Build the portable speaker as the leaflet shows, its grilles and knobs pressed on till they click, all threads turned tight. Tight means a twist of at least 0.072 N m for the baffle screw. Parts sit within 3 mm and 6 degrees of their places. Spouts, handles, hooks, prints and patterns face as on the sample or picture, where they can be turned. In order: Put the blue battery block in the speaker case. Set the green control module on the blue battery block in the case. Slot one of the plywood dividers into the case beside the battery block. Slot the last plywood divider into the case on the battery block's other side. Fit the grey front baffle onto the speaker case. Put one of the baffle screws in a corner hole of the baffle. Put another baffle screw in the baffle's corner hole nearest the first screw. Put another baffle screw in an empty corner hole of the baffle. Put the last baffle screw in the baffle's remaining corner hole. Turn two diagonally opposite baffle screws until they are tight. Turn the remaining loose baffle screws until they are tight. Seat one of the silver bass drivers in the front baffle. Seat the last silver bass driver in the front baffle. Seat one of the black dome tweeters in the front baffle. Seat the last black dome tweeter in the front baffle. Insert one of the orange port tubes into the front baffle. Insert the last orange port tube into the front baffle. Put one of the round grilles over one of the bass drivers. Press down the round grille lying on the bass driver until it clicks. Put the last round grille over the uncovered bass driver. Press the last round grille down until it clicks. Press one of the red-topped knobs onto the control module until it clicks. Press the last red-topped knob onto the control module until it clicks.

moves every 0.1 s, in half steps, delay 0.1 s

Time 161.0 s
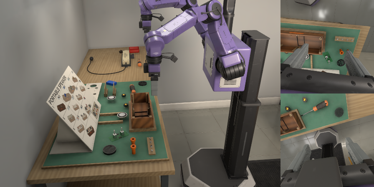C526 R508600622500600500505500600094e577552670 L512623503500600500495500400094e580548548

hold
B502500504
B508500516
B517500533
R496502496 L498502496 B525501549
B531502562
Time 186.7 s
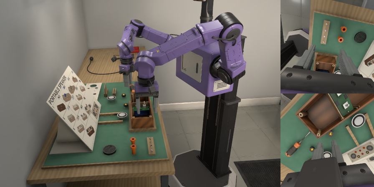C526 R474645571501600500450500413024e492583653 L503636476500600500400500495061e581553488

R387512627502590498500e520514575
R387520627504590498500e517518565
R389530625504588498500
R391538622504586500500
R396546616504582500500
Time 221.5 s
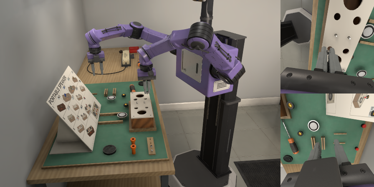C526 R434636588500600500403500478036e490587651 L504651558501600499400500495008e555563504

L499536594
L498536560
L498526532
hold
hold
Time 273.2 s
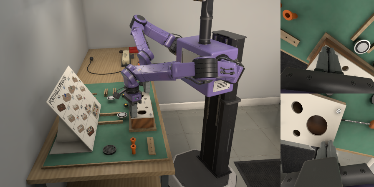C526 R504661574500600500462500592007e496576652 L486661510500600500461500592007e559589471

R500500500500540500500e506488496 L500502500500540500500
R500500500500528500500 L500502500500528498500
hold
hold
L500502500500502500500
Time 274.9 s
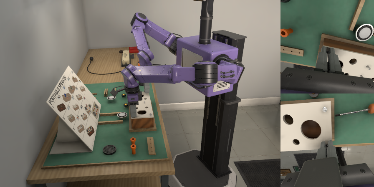C526 R504661574500600500483500599019e497574651 L486661510500600500491500600019e559592470

hold
R500500500
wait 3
R500496500500472500500 L500496500500476500500
R500488500500426500500e489524513 L500488500500432500500
R500482500500380500500e481540519 L502480500500388500500
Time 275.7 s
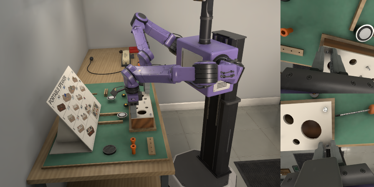C526 R504661574500600500472500596019e496575652 L486661510500600500481500598019e559590471

R496476500500352500500e478548522 L502476500500362500500
R486480501500340500500e477554520 L510478501500350500500
R474486500500336500500e477558518 L520486501500346500500
R456494497500334502500e477564516 L532492502500346500500
R442498496500334502500e479564512 L544496501500346500500
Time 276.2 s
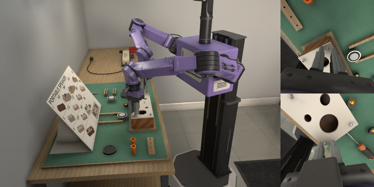C526 R501657574500600500403500526019e492585656 L489657510500600500408500540019e562580474

R430500497500334502500e481564511 L554498502500346500500
R426500497500336500500e482562507 L562500503500344500500
R428500497500334500500e484562505 L564500503500344500500
R434500499500334500500e486560501 L564500503500344498500
R448500500500334502500e490552501 L558500502500346498500
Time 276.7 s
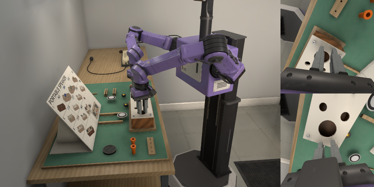C526 R488657573501600500433500426019e488597657 L500657510499600500418499442019e569567479

R466500501500334502500e492548503 L550498500500346498500
R482502499500334502500e494546502 L538498501500346500500
R492508499500334500500e494550500 L526498500500346500500
R498512500500334500500e494556496 L514502499500346500500
R498516500500334500500e496554500 L506506500500344500500
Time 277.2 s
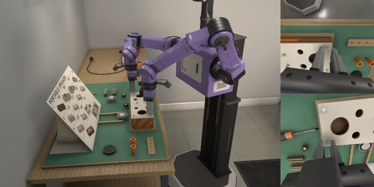C526 R483658573500600500536500407019e487607657 L507657511500600500507500400019e574556491

R500516500500334500500e498556498 L502512500500344500500
R500518500500334500500e500558500 L500516500500346500500
R500514500500362500500 L500516500500346500500
R500510500500408500500 L500516498500346500500e482486588
L500514498500370500500e487496573
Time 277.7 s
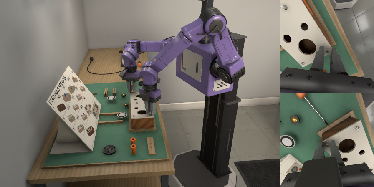C526 R483661573500600500598500479019e487617656 L507660511500600500589500455019e570549507

L500508498500414502500e496500548
Le498500524
hold
hold
L500500500
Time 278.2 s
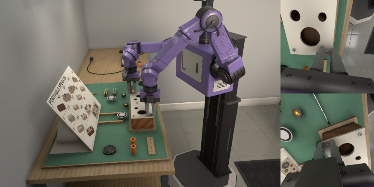C526 R483661573500600500599500486019e487618656 L507661511500600500600500492019e570549514

hold
R500500500500526500487 L500500500500528498487
R500498500500574500500 L502500500500574498500
R500498500500620500500e500464506 L502500500500620500500e507512429
R500498500500650500500 L502500500500650500500
R500498500500662500497e502456506 L502500500500662500500
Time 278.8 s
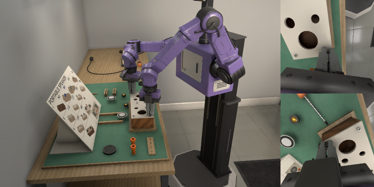C526 R483661573500600500587500451008e487613657 L507661511500600500589500455008e570550506

R500498500500666500504 L502500500500666500497e509534403
R500498500500668500500e502460502 L502500500500668500500
R500498500500668500500 L502500500500668500500
R500498500500668500500e504460498 L502500500500668500500
R500498500500668500500 L502500500500668498500
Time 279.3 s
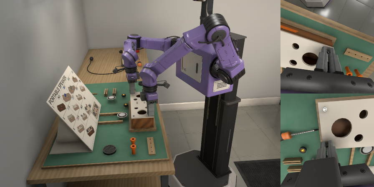C526 R483661573500600499495500400008e487605657 L507661511500600499499499400008e572557488

R500498500500668500500e506456496 L502500500500668498500
R500498498500668500500 L502500500500668498500e504564423
R500498498500668500500 L500500500502666500500
R500498498500668500500e507456491 L500500500502666500500
R500498498500668500500 L500500500502666500500
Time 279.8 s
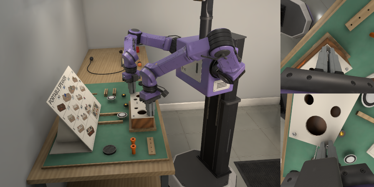C526 R483661573500600500408500460008e489596656 L507661511500600499410500457008e573569474

R502498498500668500500e509454491 L500500498500668500500e500564452
R502498498500668500500 L500500498500668500500
R502498498500668500500e513452489 L500500498500668500500
R502498498498668500500 L500500498500668500500
R500498498498668500500e517450487 L500500498500668500500e500558470
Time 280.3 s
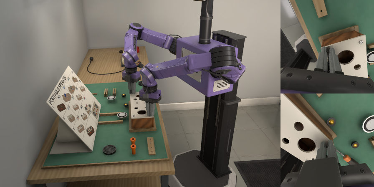C526 R483661573500600500424500565008e491587654 L507661511500600500421500562008e574580466

R500498498498668500500 L500500498500668500500
R500498498500668500500e521448482 L500500500500668500500
R500498498500668500500 L500500500500668500500
R500498498500668500500e526444476 L500500500500668500500e499550482
R500498498498616500500 L500500500500614500500
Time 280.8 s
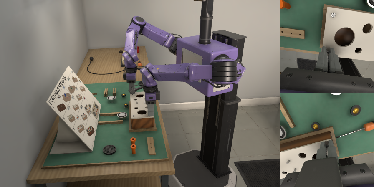C526 R483661573500600500525500597008e495576650 L507661511500600500521500598008e573590461

R500498498498520500500 L500500500500520500500
R500498500498428500510e487528515 L500500500500426500507
R500498500500366500507 L500500500500366500500
R500500500500342500500e474558524 L500500500500342500500e501456516
R500502500500334500500 L500500500500334500500
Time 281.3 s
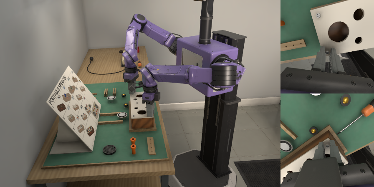C526 R483661573500600500519500598015e494579652 L507661511500600500514500599015e573587462

R500500500500332500500e477560520 L502500500500332500500
R500500500500332500500 L500498500500332500500
R500500502500332500500e483556515 L500498500500332500500e502448528
R500500502500332502500 L500498500500332500500
R500500500500332502500e487552511 L500500500500332500500
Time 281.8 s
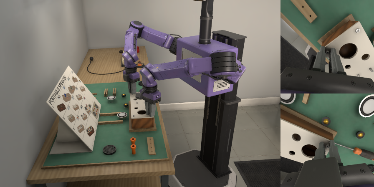C526 R483661573500600500414500551015e490590655 L507661511500600500412500547015e573578467

R500500500500332502500 L500500500500332500500
R500500500500332500500e488552507 L500500500500332500500e499442546
R500500500500332500500 L500498498498332500500
R500500500500332500500e490550505 L500498500500332500500
R500500500500332500500 L500498500500332500500
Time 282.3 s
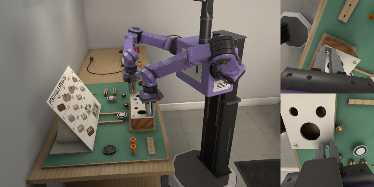C526 R483661573500600500411500454015e488599657 L508661511500600500413500450015e573566477

R500500500500332502500e494546502 L502500500500332500500e495444571
R500500500500334502500 L500500498500332500500
R500500500500332502500e496544502 L500500498500332500500
R500500500500332500500e496548498 L500498498500332500500
R500500500500332500500 L500498500500332500500
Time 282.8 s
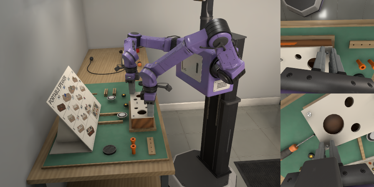C526 R483661573500600500502500400015e487607657 L508661511500600500507500400015e572556492

R500498500500332500500e496546498 L500498500500334500500
R500500500500332500500 L500500500500334500500
R500500500500332500500e500548496 L500500500500334500500e491478591
R500500500500386500500 L500498498500386500500
R500500500500480500500 L500498498500480500500
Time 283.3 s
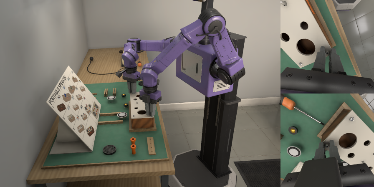C526 R483661573500600500591500458015e487616656 L508661511500600500592500462015e570550509

R500500500500574500492e500480504 L500500500500574500492
R500500500500634500500 L500500500500634500500
R500500498500658500500e502460504 L500500498500658500500e509526409
R500500498500666500497 L500500498500666500500
R500500500500668500500e502460502 L500500500500668500497
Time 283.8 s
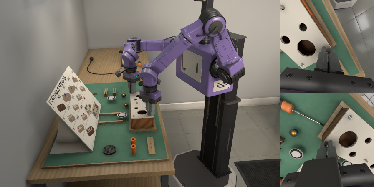C526 R483661573500600500558500419008e487610657 L508661511500600500562500421008e571553498

R500500500500668500500 L500502500500668500504e507546403
R500500500500668500500 L500502500502668500500
R500500500500668500500 L500502500502666500500
R500500498500668500500e506454496 L500502500502666500500e506562419
R500500498500668500500 L500502500500666500500
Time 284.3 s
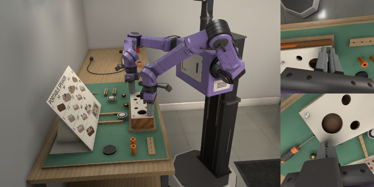C526 R483661573500600500452500412008e488601657 L508661511500600500456500410008e573562481

R500500498500668500500e508458495 L500502500500668500500
R500500498500668500500 L500502500500668500500
R500500498500668500500e510458493 L500502500502668500500e502566444
R500500498500668500500 L500500500502668500500
R500500498498668500500e512456493 L500500500502668500500e501564454
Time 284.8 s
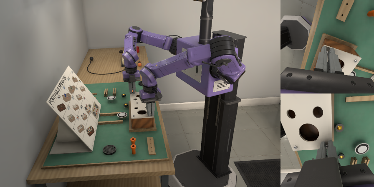C526 R483661573500600500400500504008e489593655 L507661511500600499400500500008e573574470

R500500498498668500500 L500500500500668500500
R500500498498668500500e515452489 L500500500500668500500
R500500500500668500500 L500500500500668500500
R500500500500668500500e519450485 L500500500500668500500e500556474
R500500498500668500500 L502500500500668500500
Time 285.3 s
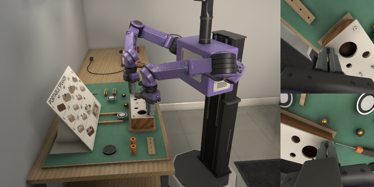C526 R483661573500600500460500592008e492583653 L507661511500600500456500590008e573585463

R500500498498668500500e523448480 L502502500500668500500
R500500498498668500500 L502502500500668498500
R500500498500642500500e523454480 L502502500500640498500e497542486
R500500500500594500500 L502500500500594498500
R500500500500548500500
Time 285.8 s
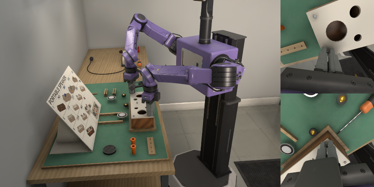C526 R483661573500600500561500579008e497573649 L507661511500600499557501582008e573593460

hold
hold
hold
hold
R500498498500450500507 L502500498500448500510
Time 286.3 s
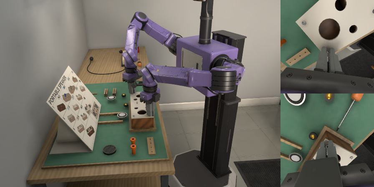C526 R483661573500600500571500571008e497572649 L507661511500600500568500574008e573594460

R500498498500400500500e481536517 L502500498500400500507
R500498498500356500500 L500500500500356500500
R500500502500340500500e472560526 L498500502500340500500e499456516
R500500502500334500500 L498500502500334500500
R500502502500334500500e478560522 L500500500500332500500
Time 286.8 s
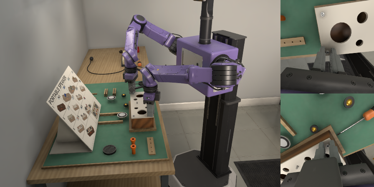C526 R483661573500600500507500600015e493581652 L508661511500600500503500600015e573587462

R500500500500332500500 L502500498500332500500
R500500500500332500500e483556515 L500498498500332500500e502448526
R500500500500332500500 L500498500500332500500
R498500500500332500500e485552511 L500498500500332500500
R500500500500332500500 L500500500500332500500
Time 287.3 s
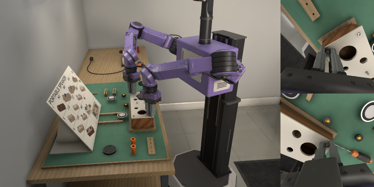C526 R483661573500600500414500551015e490591655 L508661511500600500412500547015e574577468

R500500500500332502500e489550509 L500500500498332500500e497442544
R500500500500332502500 L500500500500332500500
R500500500500332502500e490550507 L500498500500332500500
R500500500500332500500 L500498500500332500500
R500500500500332500500e492548505 L500498500500332500500e495440569
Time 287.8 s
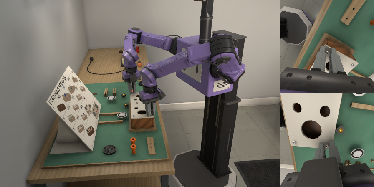C526 R483661573500600500417500444015e488600656 L508661511500600500419500441015e573565477

R500500502500334500500 L500498500500332500500
R500500502500334500500e496544504 L500498500500332500500
R500500500500332500500 L500500498500332500500
R500500500500332500500e496548498 L500500498500332500500e493456589
R500500500500332500500 L500498498500332500500
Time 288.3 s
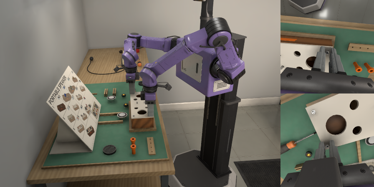C526 R483661573500600500513500401015e487608657 L508661511500600500518500402015e572555493

R500500500500348500500e498542498 L500498498500348500500
R500500500500432502500 L500500500500432500500
R500500500500528502492e500496502 L500500500500530500491e501508480
R500500500500608500500 L500500500500610500500
R500500498500648500500e502462506 L500500498500650500500
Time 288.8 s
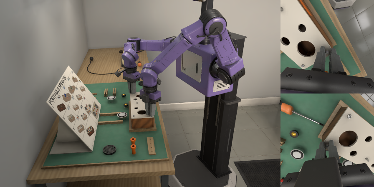C526 R483661573500600500563500423008e487611657 L508661511500600500567500426008e571553499

R500500498500662500500 L500500498500662500500
R500500498500668500497e504458500 L500500498500666500500e507552407
R500500498500668500504 L500500500500666500497
R500500500500668500500e506458500 L500500500500668500500
R500500500500668500500 L500500500500668500500
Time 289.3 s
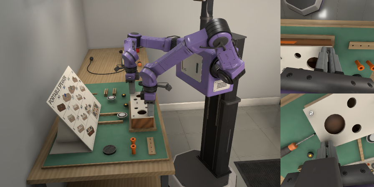C526 R483661573500600500463500407008e488602657 L508661511500600500467500406008e573561482

R500500500498668500500e506458498 L500500500502668500500e503566430
R500500500498668500500 L500500500502668500500
R500500500500668500500e508458495 L500500500502668500500e502566442
R500500500500668500500 L500500500500668500500
R500500500500668500500e509456491 L500500500500668500500e501562456
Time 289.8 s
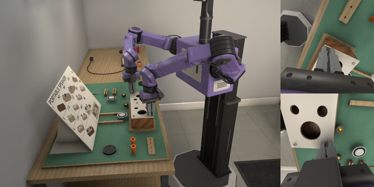C526 R483661573500600500400500493008e489594656 L508661511500600500401500489008e573573470

R500500500500668500500 L500500500500668500500
R500500500500668500500e513454489 L500500500500666500500e499560464
R500500498500668500500 L502500500500666500500
R500500498500668500500e517452485 L502500500500668500500
R500500500500668500500 L502500500500668498500
